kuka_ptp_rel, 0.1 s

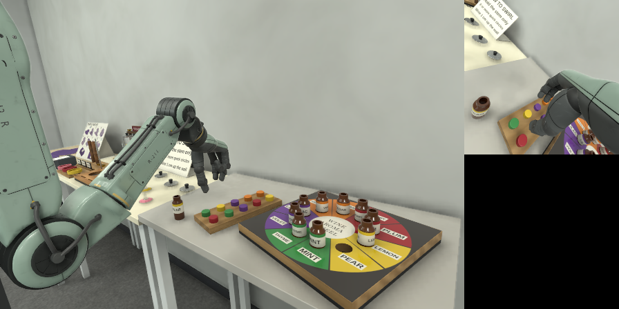R joints -41 -5 130 6 -83 -8, 383 323 128, 7 7 -100, 62 78 10, 58, tips 20 17 149, 30 95 150, 8 95 150, -13 49 80. Torso joints 692. Base. Camera 307 -401 384, 19 95 -24, 97 -22 -8

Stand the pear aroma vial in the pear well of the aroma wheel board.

PTP_REL {A1 -3.92, A2 -0.25, A3 0.46, A4 -2.22, A5 -1.21, A6 2.43}
GRIP(58.5)
